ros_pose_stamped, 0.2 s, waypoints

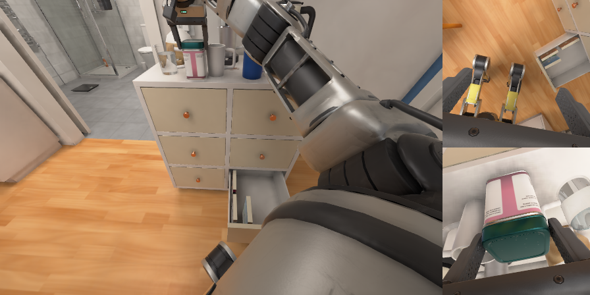R 622 -391 805, 33 -33 -88, 70 71 0, 81. L 399 -60 903, 0 0 -100, 0 -100 0, 110. Camera 102 -56 891, 55 -49 -68, -67 -75 0
right_pose: {position: {x: 0.6224, y: -0.3905, z: 0.8050}, orientation: {x: 0.369, y: 0.898, z: -0.092, w: 0.223}}
right_gripper: {position: 0.0806}
left_pose: {position: {x: 0.3995, y: -0.0603, z: 0.9031}, orientation: {x: 1.000, y: 0.001, z: 0.000, w: 0.001}}
left_gripper: {position: 0.1100}

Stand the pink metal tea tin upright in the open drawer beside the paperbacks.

right_pose: {position: {x: 0.6186, y: -0.3872, z: 0.8150}, orientation: {x: 0.368, y: 0.898, z: -0.092, w: 0.224}}
right_gripper: {position: 0.0655}
left_pose: {position: {x: 0.3992, y: -0.0602, z: 0.9033}, orientation: {x: 1.000, y: 0.001, z: 0.000, w: 0.001}}
